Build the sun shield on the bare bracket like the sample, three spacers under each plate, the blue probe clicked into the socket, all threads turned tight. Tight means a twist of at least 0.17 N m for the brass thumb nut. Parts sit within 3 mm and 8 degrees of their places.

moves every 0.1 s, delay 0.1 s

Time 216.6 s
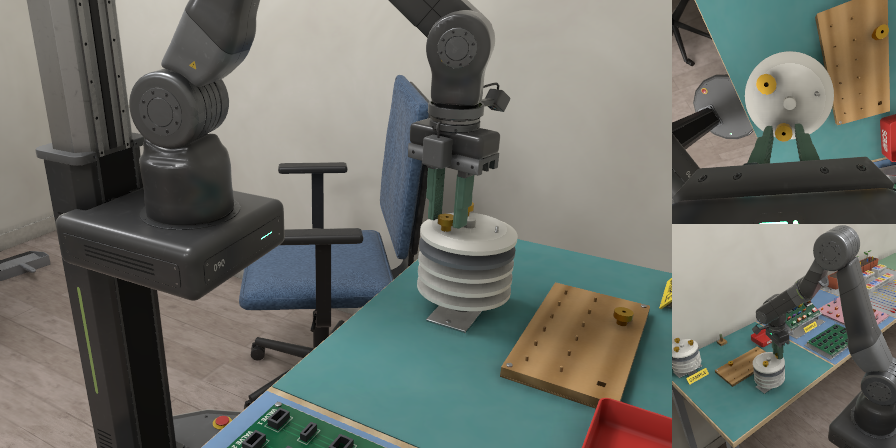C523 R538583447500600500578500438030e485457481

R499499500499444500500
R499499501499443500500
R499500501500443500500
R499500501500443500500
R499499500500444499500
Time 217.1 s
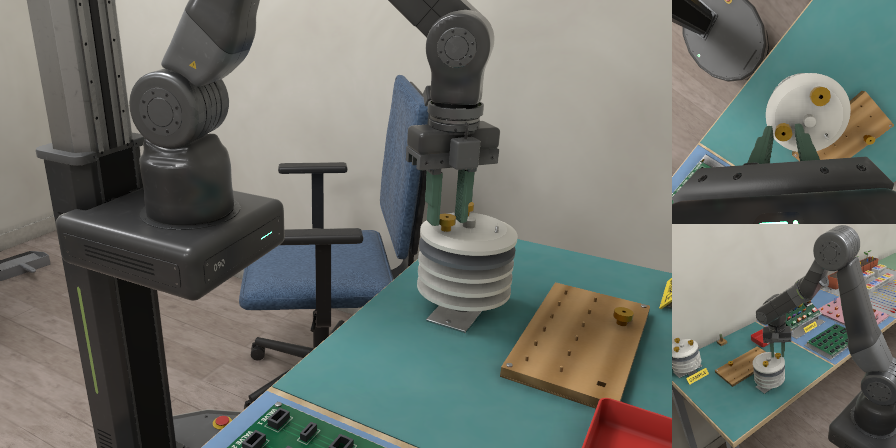C523 R538583448500600500593500537030e485457481

R499499501500448499500
R498499500500467500500
R499500500500487500500
hold
hold
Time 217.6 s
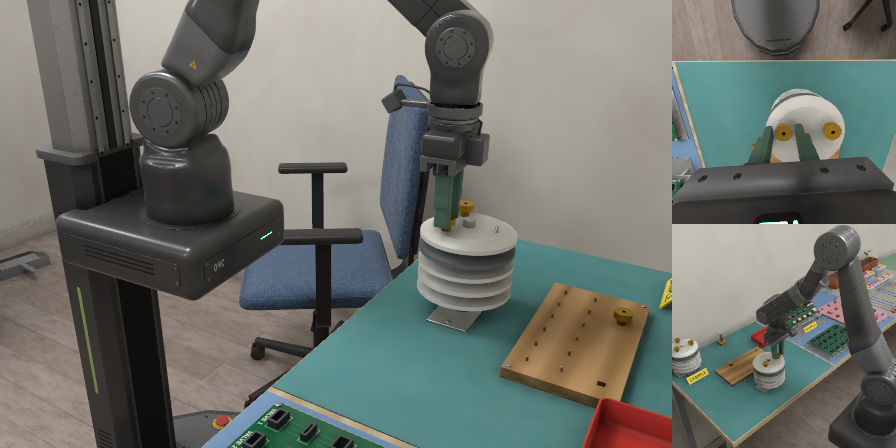C523 R538583448500600500545500589030e485457481

R499499501500501500485
hold
R499499501500503500500
R499499501500508500500
R500499501500527500500
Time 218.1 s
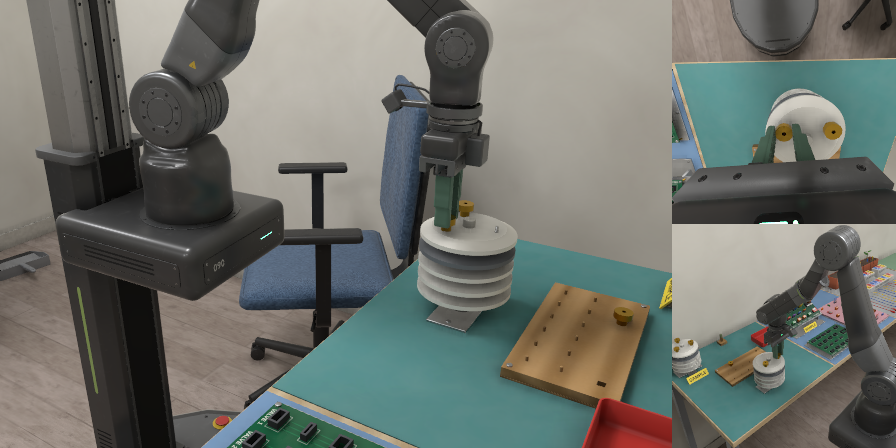C523 R538583447500600500548500588023e485457481

R500499501500546500500
R500499501500555500500
R500499501500557500490
R500499501500558500500
R500499500500558500500
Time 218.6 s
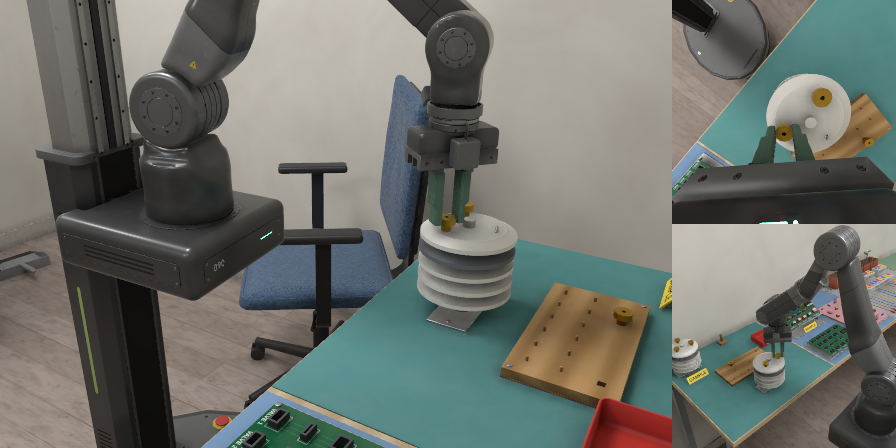C523 R538583448500600500598500520023e485457481

R500499500500557500500
R500499500500557500500
R499499500500557500500
R499499500500557500500
R499499500500557500500
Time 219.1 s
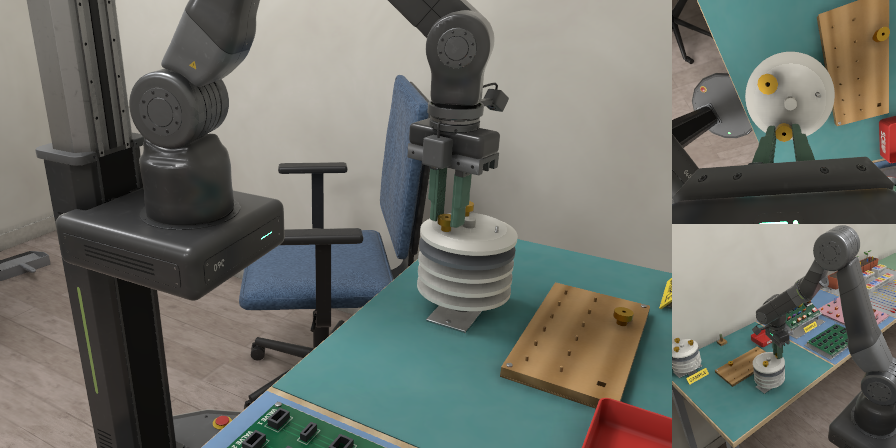C523 R538583447500600500565500424023e485457481

R499499500500557500500
R499499500500557500500
R498499500500557500500
R498499501500557500500
R498499501500557500500
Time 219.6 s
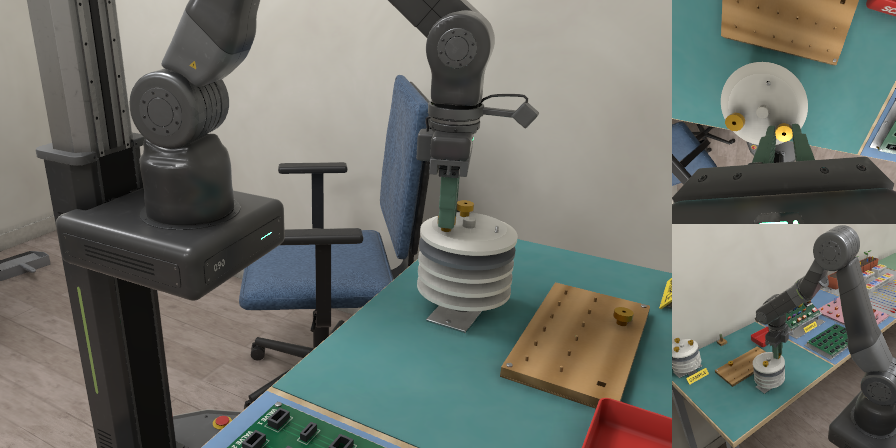C523 R538583447500600500465500406023e485457481

R498499501500557500500
R498499501500556500500
R498499501500556500500
R498499501500557500500
R498499502500557500500
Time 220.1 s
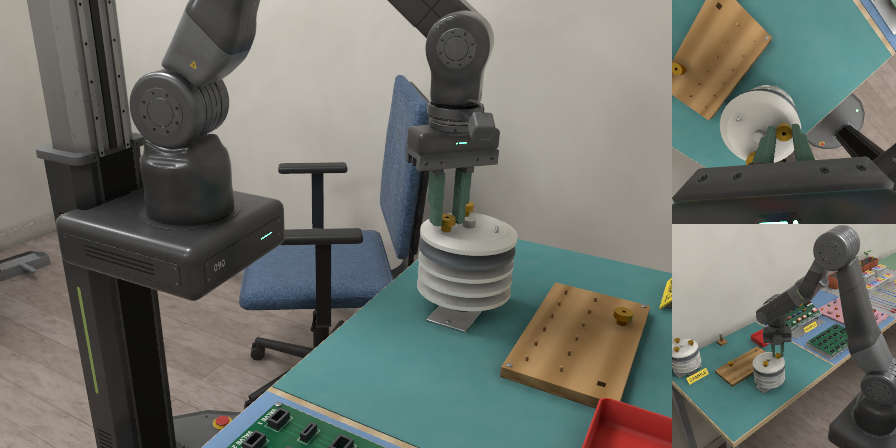C523 R538583447500600500401500483022e485457481

R498499502500557500500
R499499502500557500500
R499499502500557499500
R499499502500557499500
R499499502500557500500
